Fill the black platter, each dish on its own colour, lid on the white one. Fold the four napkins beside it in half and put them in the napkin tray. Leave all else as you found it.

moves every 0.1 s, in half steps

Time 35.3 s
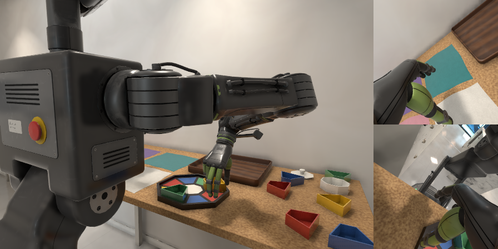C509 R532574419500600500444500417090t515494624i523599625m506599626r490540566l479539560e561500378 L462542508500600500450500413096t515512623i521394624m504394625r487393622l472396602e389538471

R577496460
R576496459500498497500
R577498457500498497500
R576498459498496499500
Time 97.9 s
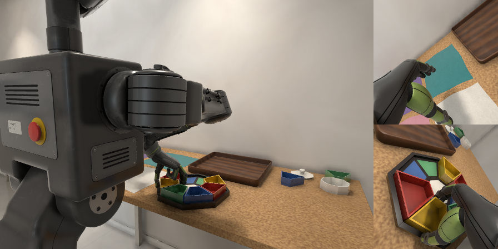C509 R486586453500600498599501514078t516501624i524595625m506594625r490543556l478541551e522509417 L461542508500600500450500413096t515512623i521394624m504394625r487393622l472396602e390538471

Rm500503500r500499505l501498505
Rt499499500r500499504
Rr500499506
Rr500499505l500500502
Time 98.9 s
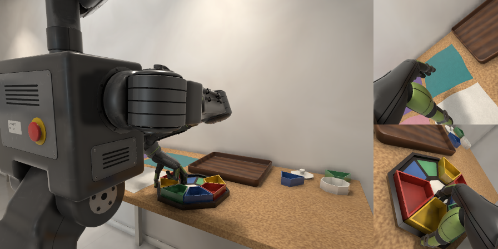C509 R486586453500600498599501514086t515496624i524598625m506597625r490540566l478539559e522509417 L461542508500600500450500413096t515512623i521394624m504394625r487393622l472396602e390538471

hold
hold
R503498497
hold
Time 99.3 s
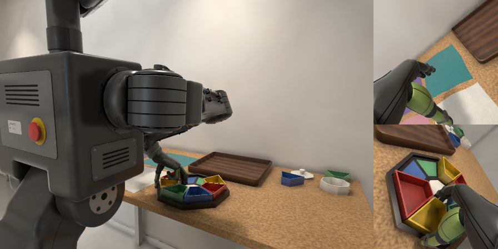C509 R487586453500600498599501514086t515496624i524598625m506597625r490540566l478539559e522509417 L461542508500600500450500413096t515512623i521394624m504394625r487393622l472396602e390538471

Rt500498500i500502500m500502500
R500484497
R498466499503500500500
R504448498503498500500
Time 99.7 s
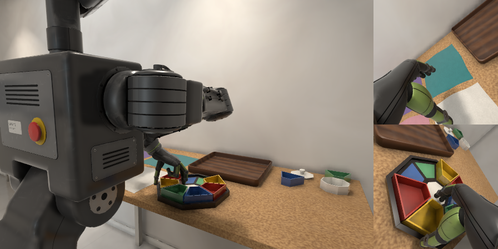C509 R487582453500600499599500515090t515494624i524600625m506599625r490540566l478539559e523507417 L461542508500600500450500413096t515512623i521394624m504394625r487393622l472396602e390538471

R511434496
R535446493501492498500
R564472488501486498500
R584490484500482500500
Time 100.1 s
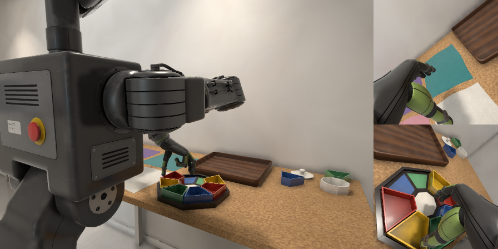C509 R496573452500600500598500522090t515494624i524600625m506599625r490540566l478539559e531499413 L461542508500600500450500413096t515512623i521394624m504394625r487393622l472396602e390538471

R589496483502480501500
R589498483500480500500
R588498482500480500500
R588498482500480500500
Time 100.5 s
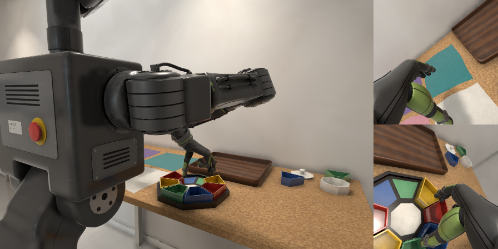C509 R515573448500600500593500537090t515494624i524600625m506599625r490540566l478539559e546495400 L461542508500600500450500413096t515512623i521394624m504394625r487393622l472396602e390538471

R588498482500482500500
R588498485500482500500
R588498485500480500500
R587498484500480500500
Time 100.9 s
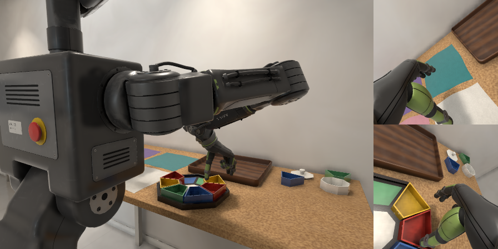C509 R534573445499600500587501550090t515494624i524600625m506599625r490540566l478539559e558493383 L462542508500600500450500413096t515512623i521394624m504394625r487393622l472396602e390538471

R587498484501482498500
R581498484501482498500
R571498486500484500500
R557496490500488500500
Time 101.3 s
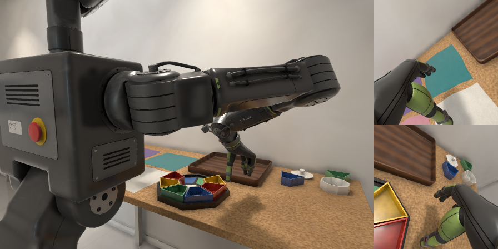C509 R549573442499600500580501560090t515494624i524600625m506599625r490540566l478539559e564492367 L462542508500600500450500413096t515512623i521394624m504394625r487393622l472396602e390538471

R543498492501490498500
R524498494
hold
R500496500500500500500
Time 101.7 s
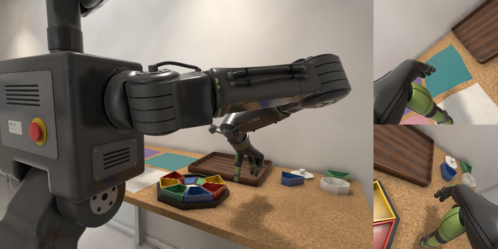C509 R556573441500600500577500563090t515494624i524600625m506599625r490540566l478539559e566493362 L462542508500600500450500413096t515512623i521394624m504394625r487393622l472396602e390538471

hold
hold
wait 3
R496498499
hold
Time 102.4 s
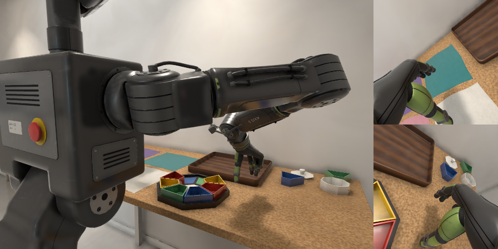C509 R555573441500600500577500563090t515494624i524600625m506599625r490540566l478539559e565493362 L462542508500600500450500413096t515512623i521394624m504394625r487393622l472396602e390538471

hold
hold
B501499500
B506494502
B514486505
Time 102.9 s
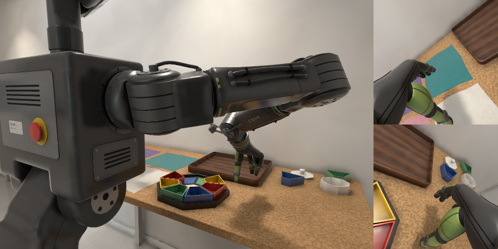C509 R556572442500600500577500564090t515494624i524600625m506599625r490540566l478539559e567493362 L462541508501600500451500413096t515512623i521394624m504394625r487393622l472396602e391538471

B524477508
B532470509
B538464511
B543459513
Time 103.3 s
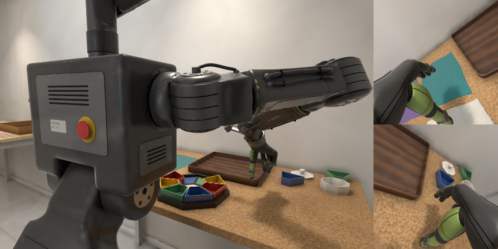C509 R574573452500600500575500566090t515494624i524600625m506599625r490540566l478539559e583493371 L478542515500600500453500412096t515512623i521394624m504394625r487393622l472396602e405538475

B546456515
B547455515
B546456514
B544459513
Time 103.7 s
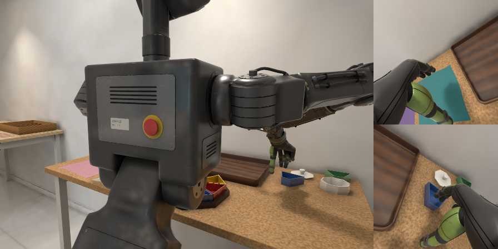C509 R597573466499600500572500569090t515494624i524600625m506599625r490540566l478539559e610493385 L498542524500600500457500410096t515512623i521394624m504394625r487393622l472396602e426538482

B539463512
B532469510
B525476508
B517485505
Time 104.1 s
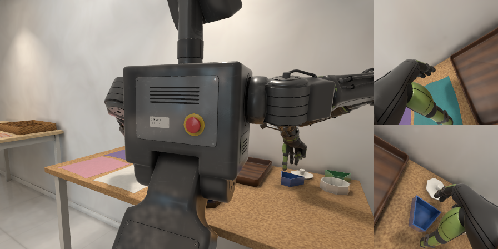C509 R612573475499600500570500571090t515494624i524600625m506599625r490540566l478539559e628493396 L511542531500600500460500408096t515512623i521394624m504394625r487393622l472396602e442538487

B508493503
hold
hold
hold
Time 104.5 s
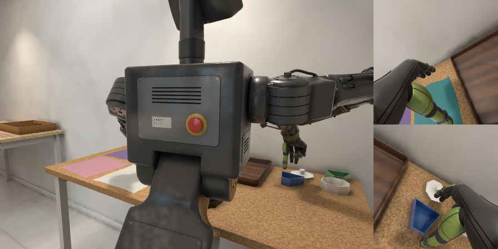C509 R611572476500600500570500571090t515494624i524600625m506599625r490540566l478539559e631492398 L511541531500600500460500408096t515512623i521394624m504394625r487393622l472396602e443538488

hold
hold
hold
hold
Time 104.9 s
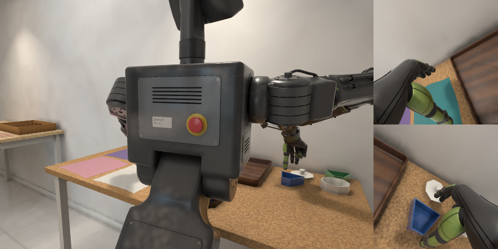C509 R612573476499600500570500571090t515494624i524600625m506599625r490540566l478539559e631493398 L512542532500600500460500408096t515512623i521394624m504394625r487393622l472396602e444538488

hold
hold
E500501
E503512
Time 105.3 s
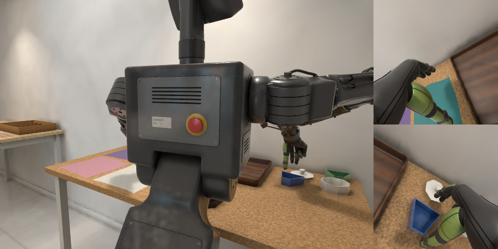C509 R612573476500600500570500571090t515494624i524600625m506599625r490540566l478539559e631493398 L512542532500600500460500408096t515512623i521394624m504394625r487393622l472396602e444538488

E508529
E512542
E511537
hold
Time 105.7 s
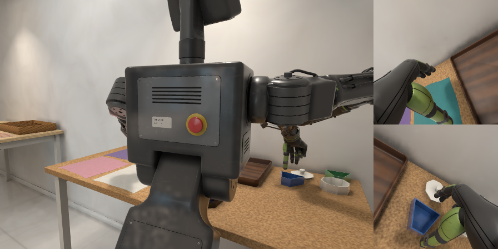C509 R612573476500600500570500571090t515494624i524600625m506599625r490540566l478539559e631493398 L512542532500600500460500408096t515512623i521394624m504394625r487393622l472396602e444538488

hold
hold
hold
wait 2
R499506498
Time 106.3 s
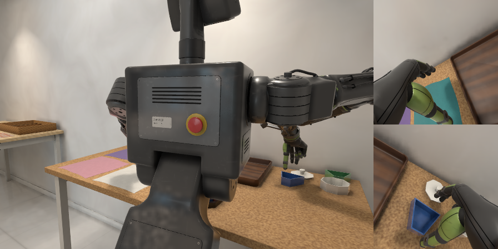C509 R612573476500600500570500571090t515494624i524600625m506599625r490540566l478539559e631493398 L512542532500600500460500408096t515512623i521394624m504394625r487393622l472396602e444538488

R499514498
R500524500
R500530500
R498534501
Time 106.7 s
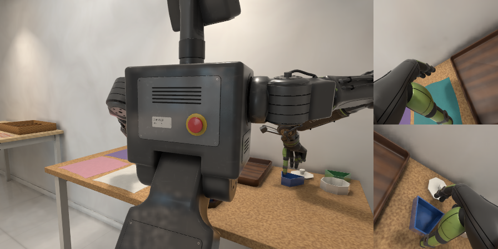C509 R612579476500600500570500571090t515494624i524600625m506599625r490540566l478539559e630495400 L512542532500600500460500408096t515512623i521394624m504394625r487393622l472396602e444538488

R498534501
R500534500
R500532500
R500524500
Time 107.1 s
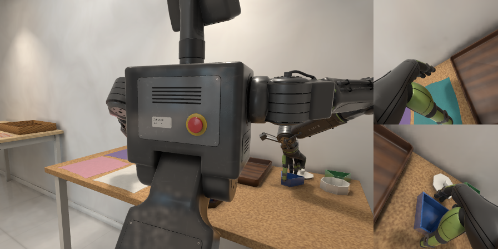C509 R612586477500600500570500571090t515494624i524600625m506599625r490540566l478539559e630499402 L512542532500600500460500408096t515512623i521394624m504394625r487393622l472396602e444538488

R500516500
hold
R499500498
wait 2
Rt500512500i500488500m500488500
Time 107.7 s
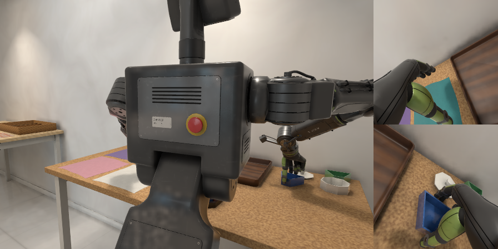C509 R612588477500600500570500571090t515494624i524600625m506599625r490540566l478539559e630501403 L512542532500600500460500408096t515512623i521394624m504394625r487393622l472396602e444538488

hold
Rt500511500i500489500m500488500
Rt500501500i499500500m500499500
Rt500505500i499498500m500498499
Rt500513500i499495500m500496499r500500497l501500498
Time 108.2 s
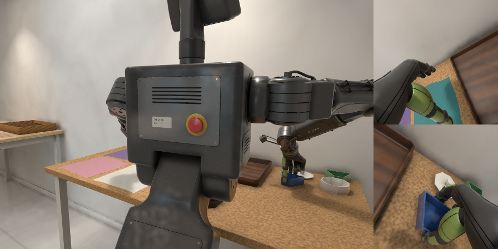C509 R612588477500600500570500571071t515503624i524589625m506589625r490540566l478539559e630501403 L512542532500600500460500408096t515512623i521394624m504394625r487393622l472396602e444538488

Rt501518500i500492500m500493499
Rt501516500r500500497l501501497
Rt501517499i500491500m500491499r500500497
Rl500500498
Rr500500497l500500498
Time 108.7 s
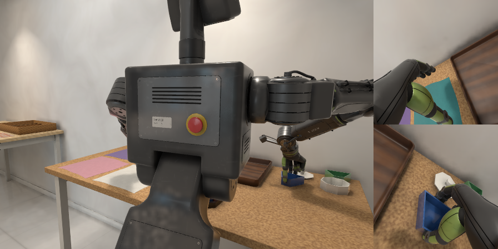C509 R612588477500600500570500571068t515505624i524588625m506588625r491540560l479540555e630501403 L512542532500600500460500408096t515512623i521394624m504394625r487393622l472396602e444538488

hold
Rr499500497l500501498
R499490498
R499476498r500501498l500501498
R499460498
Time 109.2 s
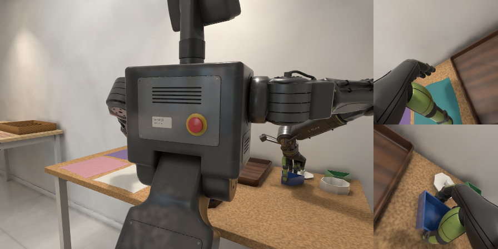C509 R612586477500600500570500571068t515505624i524588625m506588625r490540558l478541552e630500402 L512542532500600500460500408096t515512623i521394624m504394625r487393622l472396602e444538488

R499448498499500498500
R495440497r500501499l500501499
R487438498500498500500e499466493
R470448499500494500500
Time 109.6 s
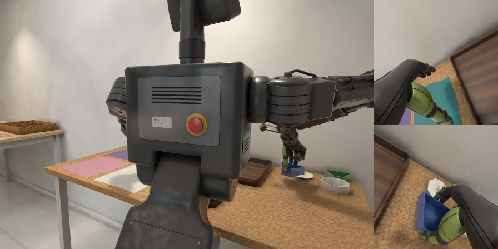C509 R612576477500600500570500571068t515505624i524588625m506588625r490542557l478542551e630494400 L512542532500600500460500408096t515512623i521394624m504394625r487393622l472396602e444538488

R451472498499488498500r499501499
R435488498500484500500
R432496498500482500500
R432498498500482500500
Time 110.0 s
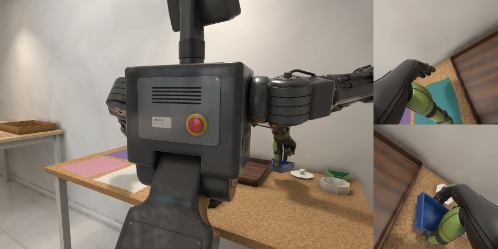C509 R600571477500600500562500578068t515505624i524588625m506588625r490542556l478542551e629492403 L511542532500600500460500408096t515512623i521394624m504394625r487393622l472396602e444538488

R429498498500484500500
R432496498500484500500
R434496497500484500500
R434498497500482500500e479494537
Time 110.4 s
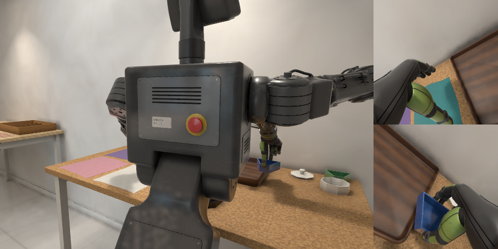C509 R585571477501600500552500585068t515505624i524588625m506588625r490542556l478542551e625492410 L511542532500600500460500408096t515512623i521394624m504394625r487393622l472396602e444538488

R432498498500482500500
R432496498501484502500
R431498497501484502500
R432498498500484500500
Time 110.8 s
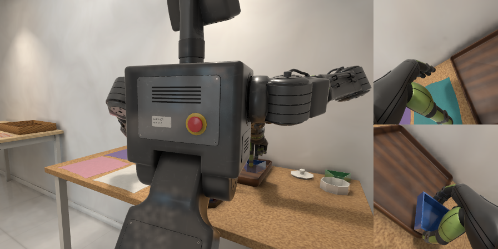C509 R570571477500600500541500591068t515505624i524588625m506588625r490542556l478542551e620491418 L511542532500600500460500408096t515512623i521394624m504394625r487393622l472396602e444538488

R432498498500482500500
R434496497500482500500
R434496497500484500500
R434496497500484500500
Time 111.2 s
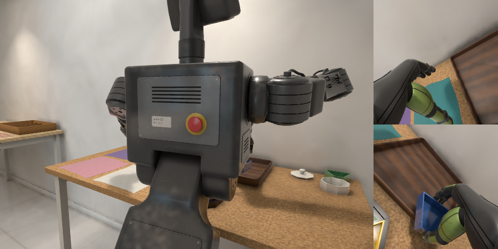C509 R556571477501600500529500596068t515505624i524588625m506588625r490542556l478542551e614492427 L511542532500600500460500408096t515512623i521394624m504394625r487393622l472396602e444538488

R432498498500484500500
R432498498501482502500e458498537
R434498497501482502500e458498534
R434496497500484500500
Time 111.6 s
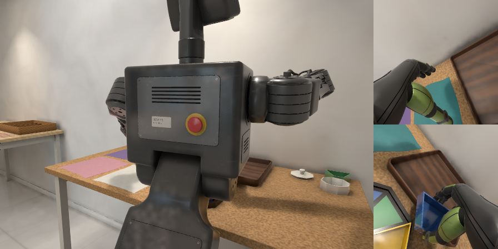C509 R542571477500600500516500599068t515505624i524588625m506588625r490542556l478542551e605492435 L511542532500600500460500408096t515512623i521394624m504394625r487393622l472396602e444538488

R434496497500484500500
R434498497500484500500
R434498497500484500500
R434496497501482502500
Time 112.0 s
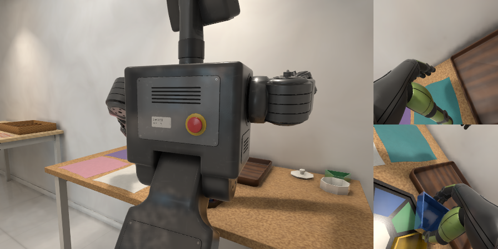C509 R527571477501600500505500600068t515505624i524588625m506588625r490542556l478542551e595493442 L511542532500600500460500408096t515512623i521394624m504394625r487393622l472396602e444538488

R434496497501482502500
R436496497500484500500
R436498497500484500500
R441502496500484500500
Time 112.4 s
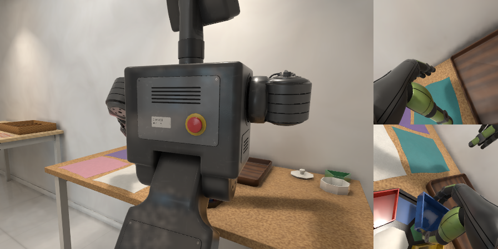C509 R513571477501600500492500600068t515505624i524588625m506588625r490542556l478542551e585494447 L511542532500600500460500408096t515512623i521394624m504394625r487393622l472396602e444538488

R446506496501486502500
R463512498501490502500e477532510
R485518498e495542504
R499516498e503538500
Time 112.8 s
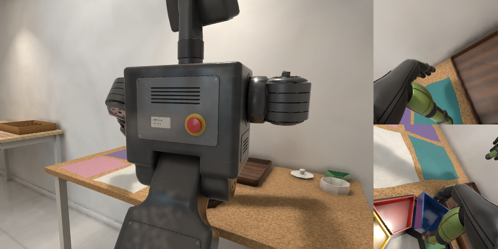C509 R504574477501600500484500599068t515505624i524588625m506588625r490542556l478542551e580499449 L511542532500600500460500408096t515512623i521394624m504394625r487393622l472396602e444538488

R503508497e504518499
hold
hold
R500496497
hold
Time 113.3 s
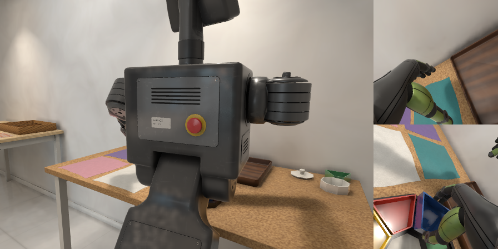C509 R505575477500600500485500599068t515505624i524588625m506588625r490542556l478542551e581502449 L511542532500600500460500408096t515512623i521394624m504394625r487393622l472396602e444538488

hold
R503498497
hold
hold
R502496496
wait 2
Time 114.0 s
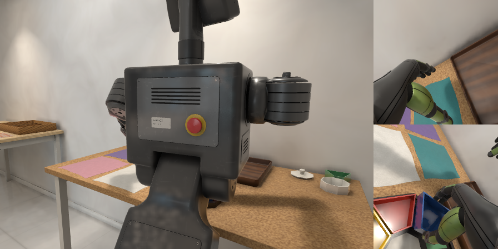C509 R505575477500600500485500599068t515505624i524588625m506588625r490542556l478542551e581501449 L511542532500600500460500408096t515512623i521394624m504394625r487393622l472396602e444538488

R498498501
R495498504500502497500e496518501
R496502501e496524501
R497506500e497524500
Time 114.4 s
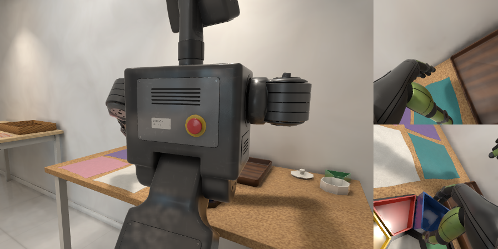C509 R504576478502600500485500599068t515505624i524588625m506588625r490542556l478542551e580504449 L511542532500600500460500408096t515512623i521394624m504394625r487393622l472396602e444538488

R500508500e502520499
R502510499e503524497
R502510499e503522497
R500508497e503520497
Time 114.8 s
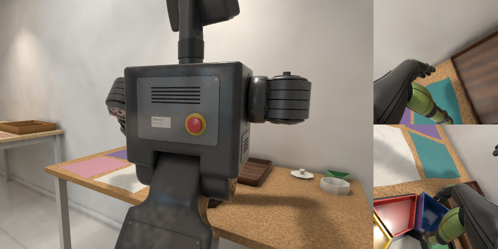C509 R504578478502600500485500599068t515505624i524588625m506588625r490542556l478542551e581509449 L511542532500600500460500408096t515512623i521394624m504394625r487393622l472396602e444538488

R500510497e505526496
R500508497e505522496
R500508497
R502508499
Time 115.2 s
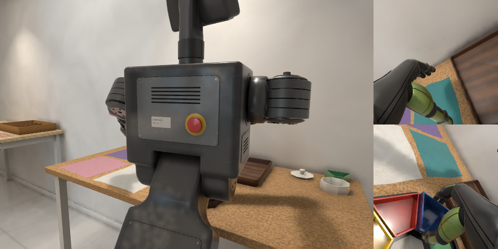C509 R504581478502600500485500599068t515505624i524588625m506588625r490542556l478542551e581513448 L511542532500600500460500408096t515512623i521394624m504394625r487393622l472396602e444538488

R500508497
R500508497e505518496
R500508497e503524495
R502506499e503524495
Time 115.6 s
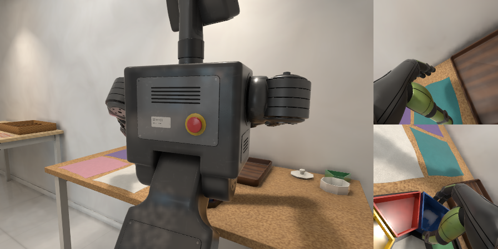C509 R504583478502600500485500599068t515505624i524588625m506588625r490542556l478542551e581516447 L511542532500600500460500408096t515512623i521394624m504394625r487393622l472396602e444538488

R502504499e503520495
hold
hold
hold
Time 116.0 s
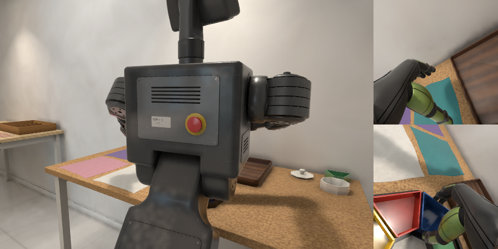C509 R504584478502600500485500599068t515505624i524588625m506588625r490542556l478542551e582519447 L511542532500600500460500408096t515512623i521394624m504394625r487393622l472396602e444538488

hold
hold
R500498497
R500500497
hold
R500498497
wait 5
Rt500515500i500492500m500492500r500501500
R503498497t500507500i500497500m500496500
Rt500499500i500501500m500501500r500499500
Rt500498500i500503500m500503500r500499500
Rt500496500i500505500m500505500
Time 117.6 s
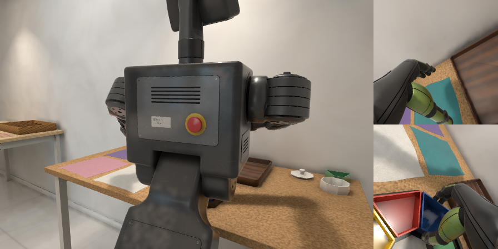C509 R504584478502600500485500599071t515504624i524589625m506589625r490542556l478542551e582519447 L511542532500600500460500408096t515512623i521394624m504394625r487393622l472396602e444538488

Rt500492500i500508500m500509500r500499502l500499501
Rm500506500r500499506l501498505
Rt500497500i499503500r500499505l500499503
Rl501498505
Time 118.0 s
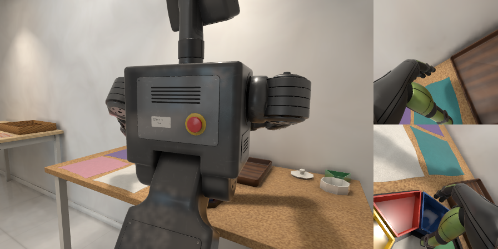C509 R504584478502600500485500599087t515496624i524598625m506597625r490541561l478540555e582519447 L511542532500600500460500408096t515512623i521394624m504394625r487393622l472396602e444538488

Rr500500502l501499504
Rr500500502
Rr500500502l500500502
Rr500500502
Rt500503500i500497500m500498500r500500503l500500501
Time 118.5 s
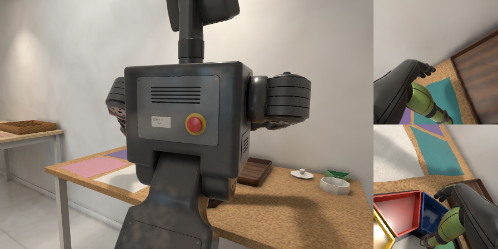C509 R504584478502600500485500599086t515496624i523598625m506597625r490541564l478539559e582519447 L511542532500600500460500408096t515512623i521394624m504394625r487393622l472396602e444538488

R500484497t500512500i500488500m500488500
R500466497498500501500t500512500i500488500m500488500
R510450496500504503500t500512500i500488500m500488500
R527444495500508503500t500511500i500488500m500488500
